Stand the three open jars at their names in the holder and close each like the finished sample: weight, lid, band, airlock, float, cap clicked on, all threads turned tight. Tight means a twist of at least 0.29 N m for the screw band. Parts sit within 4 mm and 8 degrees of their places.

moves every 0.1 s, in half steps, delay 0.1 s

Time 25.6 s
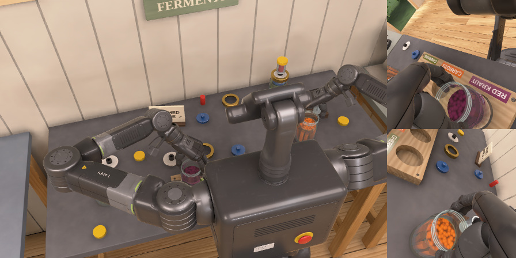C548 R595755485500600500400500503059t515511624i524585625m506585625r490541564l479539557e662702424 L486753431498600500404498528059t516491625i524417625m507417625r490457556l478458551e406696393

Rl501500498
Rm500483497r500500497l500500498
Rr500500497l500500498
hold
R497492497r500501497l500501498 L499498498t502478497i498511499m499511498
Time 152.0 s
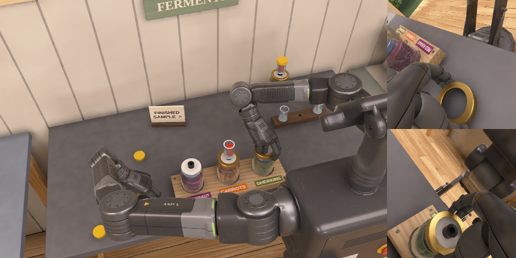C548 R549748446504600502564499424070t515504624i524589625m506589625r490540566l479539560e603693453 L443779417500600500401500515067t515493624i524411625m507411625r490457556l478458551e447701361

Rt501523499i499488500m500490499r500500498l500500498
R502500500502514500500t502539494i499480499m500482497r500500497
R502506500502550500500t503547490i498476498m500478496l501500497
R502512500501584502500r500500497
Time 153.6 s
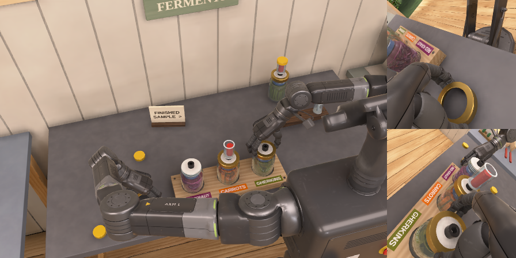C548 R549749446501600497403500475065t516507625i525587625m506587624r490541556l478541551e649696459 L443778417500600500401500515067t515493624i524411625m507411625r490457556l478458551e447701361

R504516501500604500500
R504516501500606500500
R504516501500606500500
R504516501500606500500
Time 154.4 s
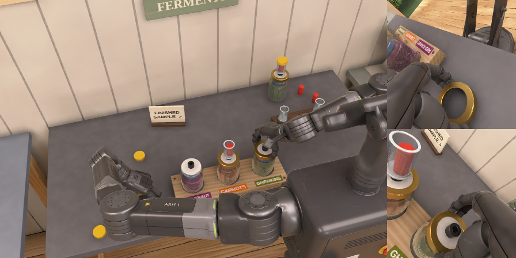C548 R549749446495600499457499590065t515506624i524586625m506587625r490542556l478541551e634701460 L443778417500600500401500515067t515493624i524411625m507411625r490457556l478458551e447701361

R504516501500556498500
R504516501500548498500
R504514501500546498500
R504516501499546498500
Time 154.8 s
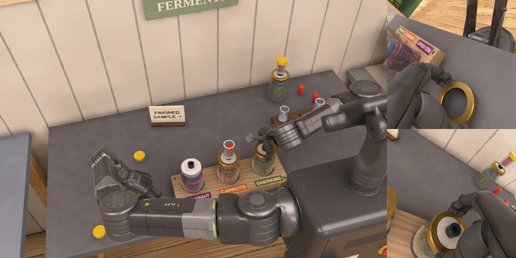C548 R549749446495600502498498600065t514507624i525586625m506587624r490542556l478541551e622705458 L443778417500600500401500515067t515493624i524411625m507411625r490457556l478458551e447701361

R506516501499548498500
R506514499499548498500
R502498500500500500500
hold
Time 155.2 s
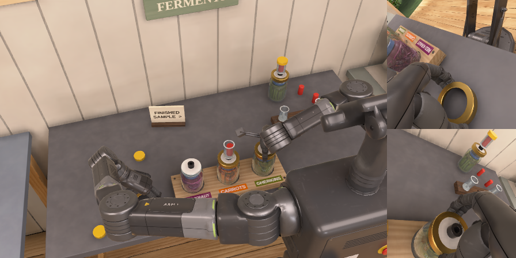C548 R549749446496600503527498596065t509507624i526586625m507588625r490542556l478541551e614701457 L443779417500600500401500515067t515493624i524411625m507411625r490457556l478458551e447701361

R502500500
Rt505547488r500501500
hold
Rt503545490i498478498m500479496e501552494
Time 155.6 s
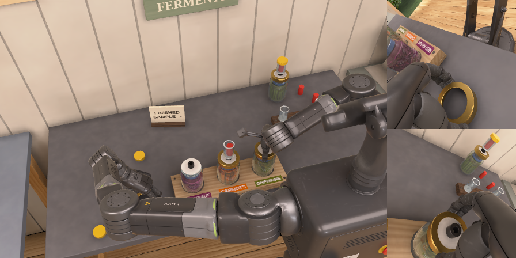C548 R549749446495600503520498598065t513507624i524586625m506587625r490542556l478541551e615698457 L443778417500600500401500515067t515493624i524411625m507411625r490457556l478458551e447701361

Rt501522498i499489500m500490499 L502488500500496500500
Rt501500500i501500500m500499500r500499500e500520498 L504470501500488500500
Rt501499500i500501500m500501500e496484501 L506450501500474500500
Rt501499500i500502500m500502500e497476503 L510440500500458500500
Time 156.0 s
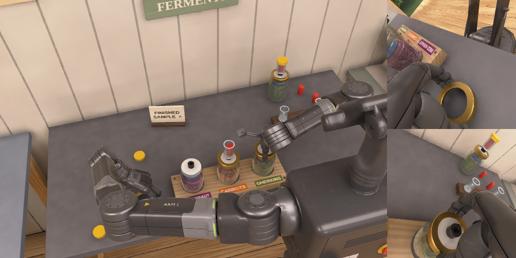C548 R549749447495600503520498598067t512505624i524587625m506588625r490543556l478541551e616704457 L443777417500600500401500512067t515493624i524411625m507411625r490457556l478458551e447700360

Rt501499500i500502500m500502500 L518432502500444500500
Rt501498500i500503500m500503500e496480501 L526430504500432500500
Rt502491499i500508500m500508500r500498502l501498502e496476501 L533428508502428500500
Rt502492500i499508500m500509500r500499506l501498505 L537432509502424500500
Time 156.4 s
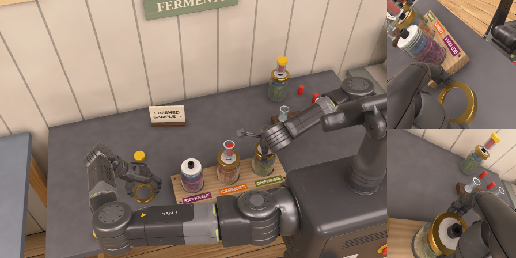C548 R548749446495600503520498598072t513503624i525589625m506591625r490542556l478541551e615700457 L446765418500600499402500478067t515493624i524411625m507411625r490457556l478458551e446695348

Rt502496500i499504500m501505500r500500505l501498505e496478501 L541440510500424500500
Rm501500500r500500503e496476501 L542444512500422498500
Rm500497500r500500502l500500502e496474501 L544448513500424498500
R502498500t500501500m500498500r500500502l500500502e492480498 L544448513502424499500
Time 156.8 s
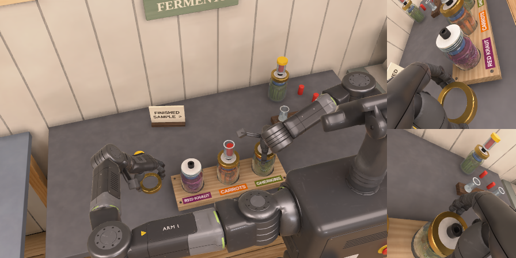C548 R549749446495600503520498598087t515496624i524596625m506598625r490541561l479539556e615695458 L452754420499600499422499438067t515493624i524411625m507411625r490457556l478458551e448690333

R502484500r500500502e492466498 L546452513500426500500
R502464500r500500502l500500502e496448499 L546454513500428500500
R512450511500494500500r500500502e511424498 L548458514500426500500
R530446530500486500500r500500502e545412503 L548458514500426498500e502494490
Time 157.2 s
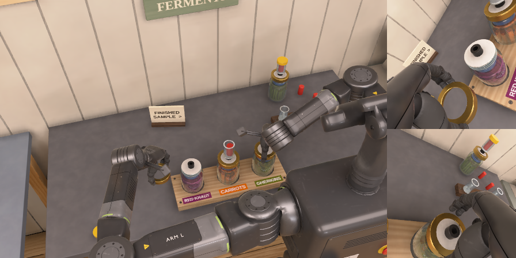C548 R549747446495600503520498598084t515497624i524596625m506596625r490541564l478539558e615689457 L461744423499600500466499406067t515493624i524411625m507411625r490457556l478458551e451688324

R555456555500476500500t500507500i500494500m500494500e587418505 L550460514500426498500e494504515
R577474579500466498500t500512500i500488500m500489500e628448507 L555462518500426500500
R592490595500456498500t500514500i500487500m500488500 L559460521502424500500
R598504602500450498500t500513500i500487500m500488500 L563466522500424500500
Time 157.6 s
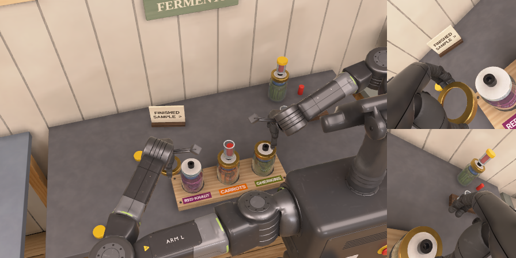C548 R557738456496600503505498600072t515503624i524590625m506591625r490540566l478539559e630674458 L470736425500600500515500401067t515493624i524411625m507411625r490457556l478458551e450688327

R598510602500448498500t500503500i500498500m500499500 L561480521500424500500
R598514602501446496500t500509500i500496500m500496500r500500499l501500499e656520462 L559502521500428500500
R596516602501444496500t500502500m500496500r500500501l501500501e639516452 L548524516500436500500
R599518600500444498500t500504500m500497500r500499500l501500500e618520449 L531542508498444500500
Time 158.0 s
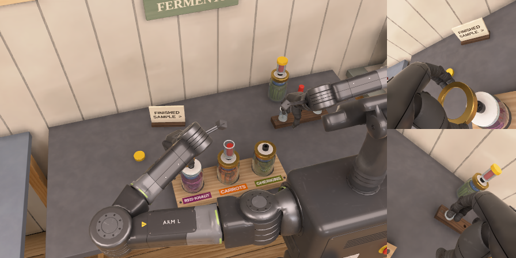C548 R576740475497600501471498596053t515514624i524581625m506583625r490540566l478539559e663677455 L482732429500600501560501420067t515493624i524411625m507411625r490457556l478458551e446692348

R595520598500446498500t501511499i499492500m500493499r500500498l500501498e594522453 L516548502498460500500
R593522593502448499500t500501500i500499500m500499500r500499500l500501500e565514462 L506542499498478500500e504512532
R586524587502452499500t500497500r500500501l500500501e537510474 L502530499
R584526586502456499500e524518485 L500516498
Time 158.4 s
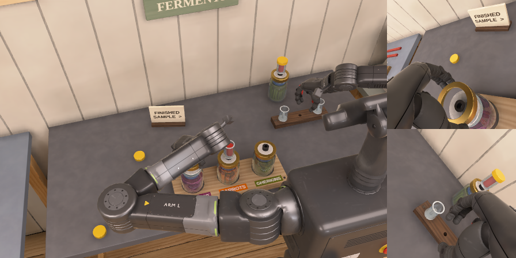C548 R594744494499600500439500579037t516523624i523574625m506576625r490540565l479540558e681680446 L486740431500600501580500440067t515493624i524411625m507411625r490457556l478458551e447696363

R577530581500460500500e509532498 L500506498
R565534570500466500500
R551538554502472500500
R533536533502480499500
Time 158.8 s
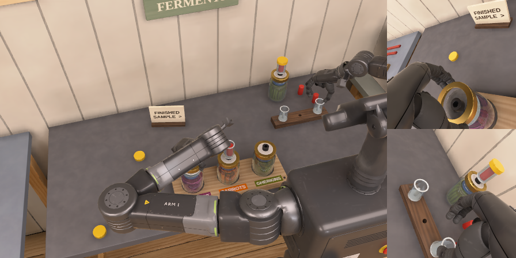C548 R608749509499600499422500562046t515516624i524577625m506578625r490540566l479539560e684685445 L486743431500600501580500441067t515493624i524411625m507411625r490457556l478458551e447697363

R520530517500488498500 Lt500478498i500512500m499511500
R509516506500494498500
R502504500
hold
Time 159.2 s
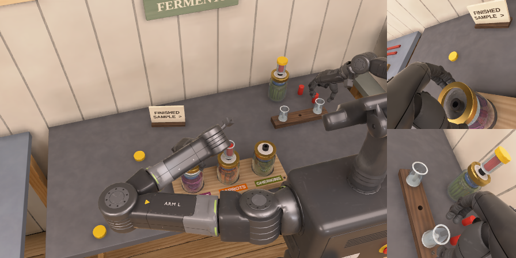C548 R614757516500600499415500552046t515516624i524577625m506578625r490540566l479539560e683691446 L486743431500600500580500441067t515493624i524412625m506411626r490457556l478458551e447697363

hold
hold
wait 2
R499498498 L499498498
hold
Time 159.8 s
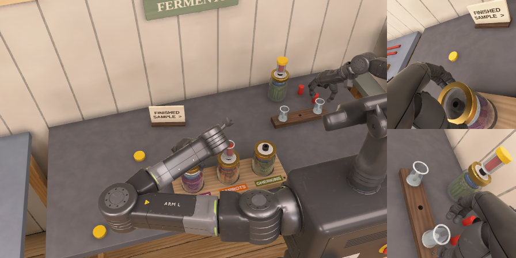C548 R614757516500600500415500552046t515516624i524577625m506578625r490540566l479539560e682690446 L486743431500600500580500441066t514493624i524412625m506411626r490457556l478458551e447697363

hold
Lt502478498i498512500
hold
hold
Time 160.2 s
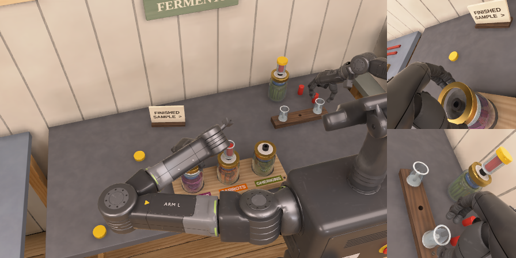C548 R613757515500600500415500552046t515516624i524577625m506578625r490540566l479539560e682690446 L486743431500600500580500441066t514493624i524412625m506411626r490457556l478458551e447697363

hold
R500502498
R503506497
R502510499
R502510499
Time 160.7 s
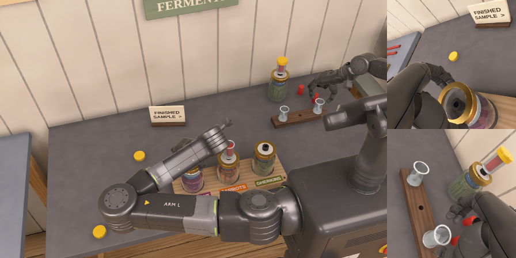C548 R613757515500600500415500552046t515516624i524577625m506578625r490540566l479539560e682691446 L486743431500600500580500441067t515493624i524411625m506411626r490457556l478458551e447697363

R500510498
R500510498
R500510498
R500510498
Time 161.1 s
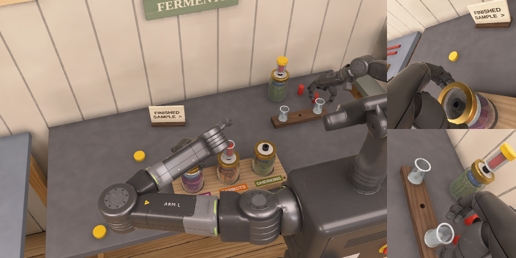C548 R613760515500600500415500552046t515516624i524577625m506578625r490540566l479539560e682692446 L486743431500600500580500441067t515493624i524411625m506411626r490457556l478458551e447697363

R500510498
R500510498
R500510500
R500510498
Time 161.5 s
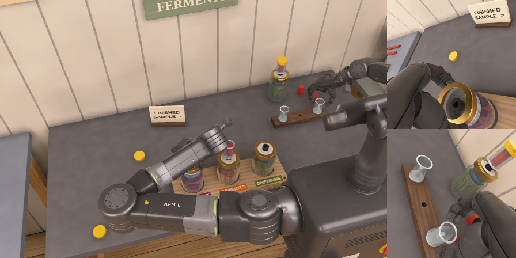C548 R613762515500600500415500552046t515516624i524577625m506578625r490540566l479539560e682693447 L486743431500600500580500441067t515493624i524411625m506411626r490457556l478458551e447697363

R500510498
R500508498
R500508498
R500510498t500505500i500495500m500495500 L500500498499498504500
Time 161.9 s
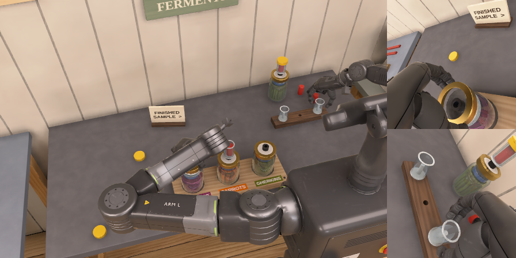C548 R614764515500600500415500552046t515516624i524577625m506578625r490540566l479539560e682694447 L486743431500600500580500441067t515493624i524411625m506411626r490457556l478458551e447697363

R500510498 L502504499497498505500
R500508500i500495500 L504506499497500505500
Rt500504500i500495500m500495500 L502508499
Ri500495500 L500510498
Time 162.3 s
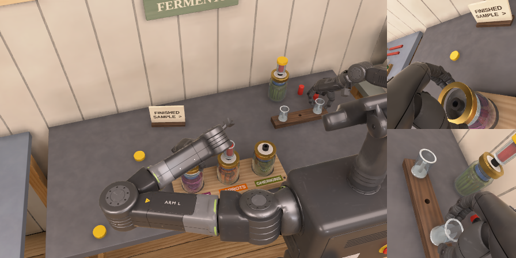C548 R613766515500600500415500552037t515521624i524572625m506573625r490540566l479539560e681695447 L486744431498600499581501441067t515493624i524411625m506411626r490457556l478458551e447697365

R500496498502500500500t500503500i500495500m500495500 L500512498m501511499
Rt500499500i500501500m500495500 L500510498
Ri500501500 L500508498
Rt500501500i500499500m500501500 L500506498
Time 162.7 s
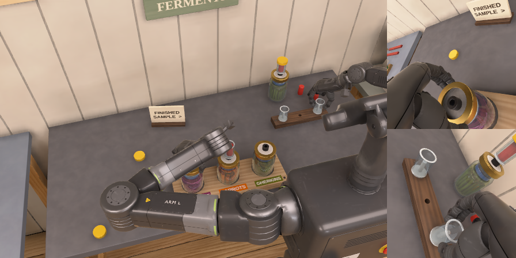C548 R613767515500600500415500552032t515522624i524569626m506568625r490540566l479539560e681696447 L486746431497600499581501441067t515493624i524412626m506411626r490457556l478458551e447698365

Rt500510499i499494499m500498499r500500499l500500499
Rt501514497i499492498m500496498r500500497l500500497
Rt501510498i499494498l501500497
Rt501511497i499493498m500494498r500500497
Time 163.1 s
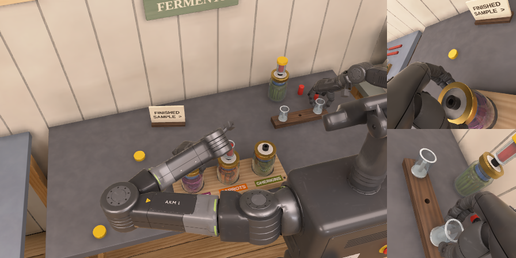C548 R613767515500600500415500552029t515523624i524568625m506567625r490540565l479539558e681696447 L486747431497600499581501441067t515493624i524412626m506412626r490457556l478458551e447698365

Rt501514497i499492498m500493498r500500497l501501498 L500500498500508500500t502475497i499513499m500512498
Rl500500498 L500502498500542500500t502473497i499514499m500513498
Rt501516497i499491499r500500497l500500498 L500502498500578500500
Ri499491498r500500497l500500498 L499502498500598500500
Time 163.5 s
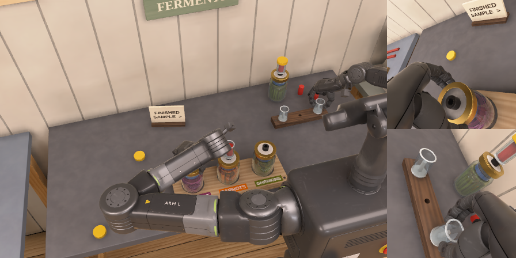C548 R613767516500600500415500552029t515523624i524567625m506566625r490540562l479540555e681696447 L486747431497600499575501434066t515493624i524412625m506412626r490457556l478458551e447698362

Rt501516496m500493497l500501498 L499500496500604500500
Rr500501497l500501498 L500500498500604500500
Rt502517495m499492497l500501498 L500502498500604498500
L499502498500604498500
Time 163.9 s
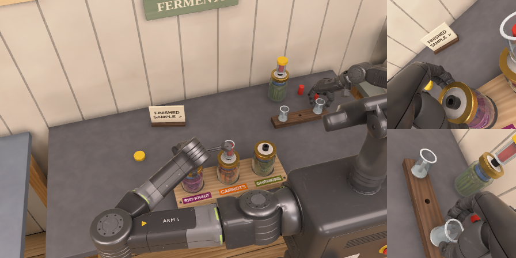C548 R613766515500600500415500552028t515523624i524567625m507566625r490540558l479540553e681696447 L486747431496600500518500402066t515493624i524412625m506412626r490457556l478458551e447692342

Rt502518495i499491497r500501499l500501499 L499502498500606498500
Ri498490497 L498502500500604498500
Rt502518495m500492497r499501499 L498502500500604498500
Rt502519495r499501499 L498502500500604498500
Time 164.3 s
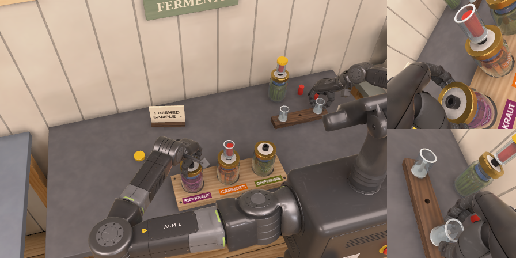C548 R613767515500600500415500552028t515524624i524567625m506566625r490541557l478541551e681696447 L486747431497600502451500413066t515493624i524412625m506412626r490457556l478458551e447691337

Rm500491497r499502499 L500504500500604498500
Rt502520495i499489497 L500504500498604500500
L500502500498606500500
L500502500498606500500
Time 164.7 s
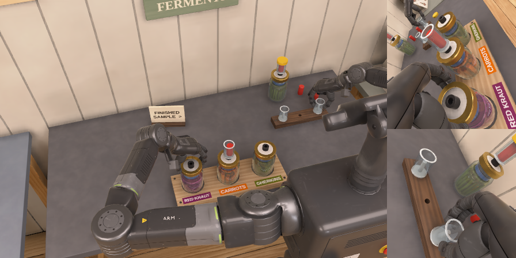C548 R613766515500600500415500552028t515524624i523567625m506566625r490543556l478542551e681695447 L486747431500600503407501463066t516493624i524412625m506412626r490457556l478458551e446695349

L500502500498606500500
L502502500498606500500
L502502500498604500500t500473496m501513498
L502502500498604500500
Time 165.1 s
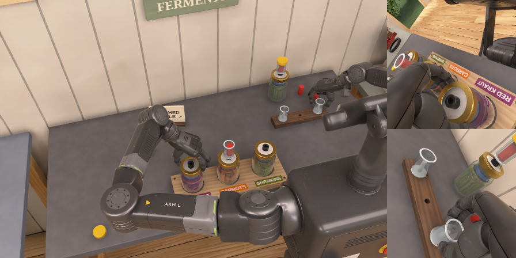C548 R613767515500600500415500552028t515524624i524567625m506566625r490543556l478542551e681695447 L486747431502600502405501531066t516493624i524412625m506412626r490457556l478458551e448700367

L502502500500604500500
L502502500500606500500
L502502500498604501500
L502500500498604501500
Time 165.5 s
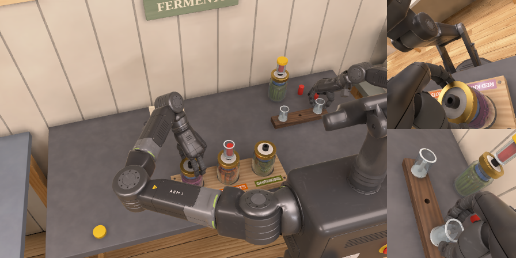C548 R613767516500600500415500552028t515524624i524567625m506566625r490543556l478542551e681695447 L486748431503600501447501585066t516492624i524411625m507411626r490457556l478458551e453703382

L502500499500604502500
L502500499500602500500
L500500498498574500500
L500500498
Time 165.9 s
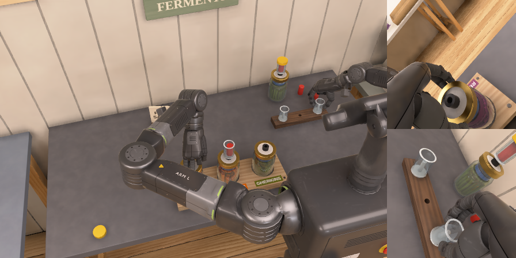C548 R613767516500600500415500552028t515524624i524567625m506566625r490543556l478542551e681695447 L486748431502600499512501599066t516492624i524411625m507411626r490457556l478458551e456690391

hold
L500500498500502500500
hold
hold
Rt501520494 Lt500484499i498509500m500509499e503492505
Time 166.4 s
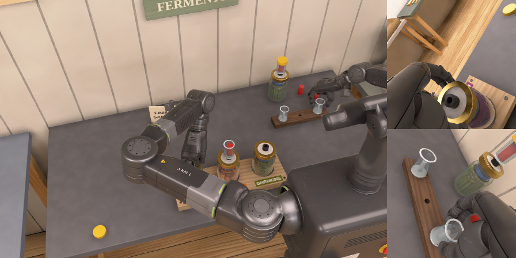C548 R613767516500600500415500552028t515524624i524567625m506566625r490543556l478542551e681695447 L486748431502600498528502596066t515492624i524411625m507411626r490457556l478458551e457688392

Re497496503 Lt500497500i500502500m500502500
Lt500501500i500499500m500499500
Lt500501500i500498500m500498500
Lt500502500i500498500m500498500
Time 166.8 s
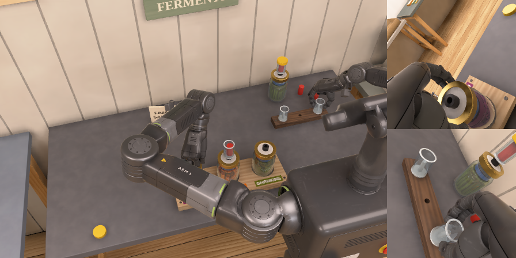C548 R614767516500600500415500552028t515524624i524567625m506566625r490543556l478542551e681695447 L486748431502600498528502596069t515494624i525410625m507410626r490457556l478458551e457686392

Lt500502500i500498500m500498500
Lt500508500i500494500m500493500r500502502l500501502
Lt500507500i499495500m500495500r500501503l500501503
Lt500504500i499499500m500498499r500502507l501503504
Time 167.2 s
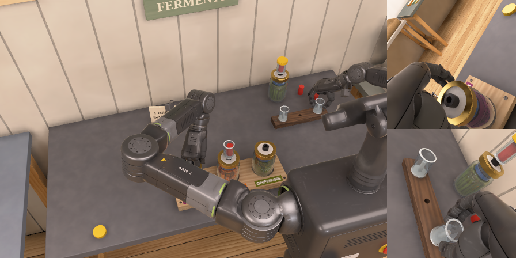C548 R613767516500600500415500552028t515524624i524567625m506566625r490543556l478542551e681695447 L486748431502600497528502596080t515499624i525405625m507404626r490458557l478459552e457686393

Lm500502499l501501505
L500498498500484500500m500502500e500496500
L499498498502446500500r500500502l500500503
L499496496501408502500r500500502e486498474
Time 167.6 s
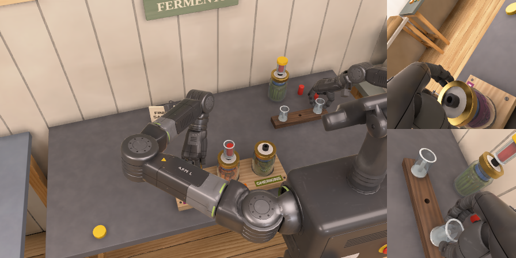C548 R613767516500600500415500552028t515524624i524567625m506566625r490543556l478542551e681695447 L486748431502600498522502598081t515501624i524405625m507405625r490460563l479461557e457686393

L497496495502388500500r500500502l500500502
L497496495500386500500r500500502
L499498496500386498500e472510438
L500498498500386498500r500500501
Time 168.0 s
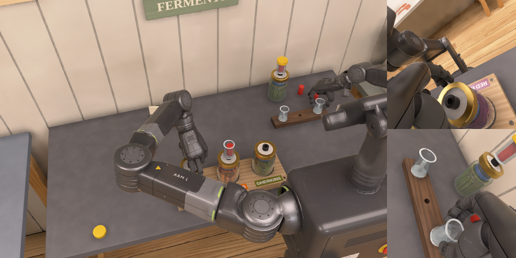C548 R613767516500600500415500552028t515524624i524567625m506566625r490543556l478542551e681695447 L486748431502600500452501588081t515501624i524405625m507405625r490460565l478461559e453687385

L500498498502386499500
L501498496502386500500e474502405
L501498496502384500500
L500496498502386499500
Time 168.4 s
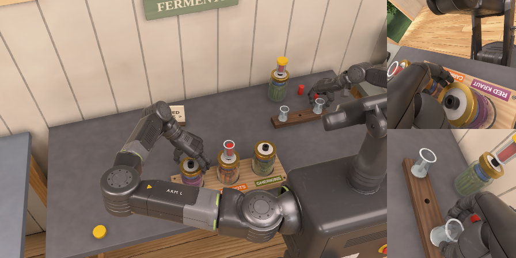C548 R613767515500600500415500552028t515524624i524567625m506566625r490543556l478542551e681695447 L486748431501600502404501529081t515501624i524405625m507405625r490460566l478461559e448688370

L500498498502388499500
L500498498502388500500
L503498497502390500500
L505496497504396501500
